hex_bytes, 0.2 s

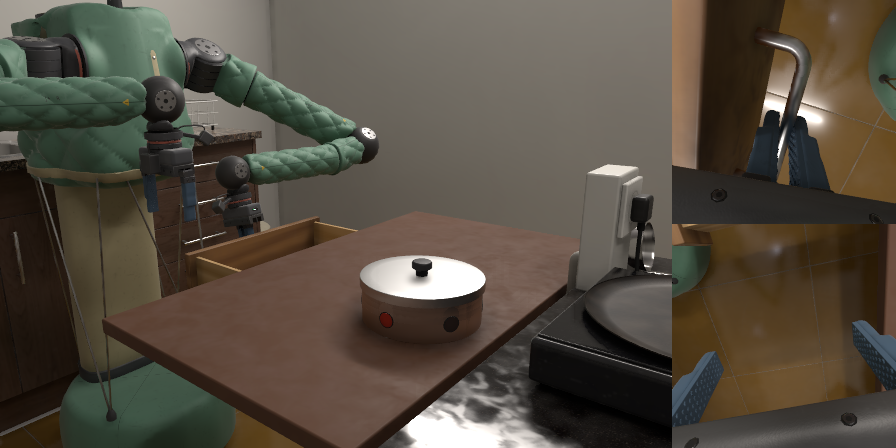R -325 253 1066, 0 100 0, 77 0 -63, 110. L -233 450 1411, 18 97 -15, -73 24 64, 10. Base. Camera 1146, 0 26 97, 100 2 0

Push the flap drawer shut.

80080080080080080000180073883684E7FF800EFB800800800
